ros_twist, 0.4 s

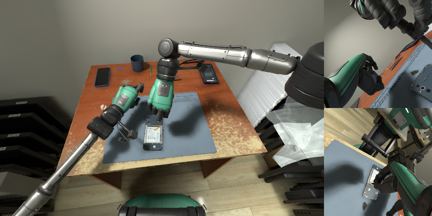R 431 -4 847, 9 9 -99, -98 16 -7, 0, tips 13 38 124, 21 48 122, 4 54 123, -9 33 67, -19 34 62. L 549 96 824, 73 -26 -63, -52 38 -76, 10, tips 17 -29 107, 18 -65 108, 6 -43 74, -10 -40 66, -21 -40 60. Base. Head 0 44. Camera 148 0 1258, 60 0 -80, 0 -100 0

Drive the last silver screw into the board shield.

right_twist: {linear: {x: -0.003, y: -0.001, z: -0.004}, angular: {x: -0.02, y: 0.01, z: -0.16}}
right_gripper: {position: 0.000}
right_thumb: {thumb_x: 0.000, thumb_y: 0.000, thumb_z: 0.000}
right_index: {index_x: 0.000, index_y: 0.000, index_z: 0.000}
right_middle: {middle_x: 0.000, middle_y: 0.000, middle_z: 0.000}
right_ring: {ring_x: 0.000, ring_y: 0.000, ring_z: 0.000}
right_little: {little_x: 0.000, little_y: 0.000, little_z: 0.000}
left_twist: {linear: {x: 0.000, y: 0.000, z: 0.000}, angular: {x: 0.00, y: 0.00, z: 0.00}}
left_gripper: {position: 0.010}
left_thumb: {thumb_x: 0.000, thumb_y: 0.000, thumb_z: 0.000}
left_index: {index_x: 0.000, index_y: 0.000, index_z: 0.000}
left_middle: {middle_x: 0.000, middle_y: 0.000, middle_z: 0.000}
left_ring: {ring_x: 0.000, ring_y: 0.000, ring_z: 0.000}
left_little: {little_x: 0.000, little_y: 0.000, little_z: 0.000}
cmd_vel: {linear: {x: 0.000, y: 0.000}, angular: {z: 0.000}}
head: {pan: 0.00, tilt: 0.00}
